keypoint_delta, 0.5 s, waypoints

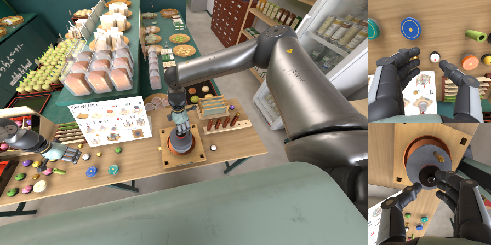R -20 575 346, 4 100 -7, 52 -8 -85, 29, tips 0 -25 145, 23 19 146, 0 22 147, -23 19 146. L -613 666 205, 2 100 -1, -100 2 -1, 36, tips 0 28 145, 23 -26 147, 0 -26 147, -23 -26 147. Base. Camera 803, 0 83 55, 100 0 0

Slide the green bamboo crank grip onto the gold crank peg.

R548488560501498503496501510t500503500i500500500m500498500r500500500 L401528468515502500505497500t500500500i500500500m500500501r500501500 B500500500
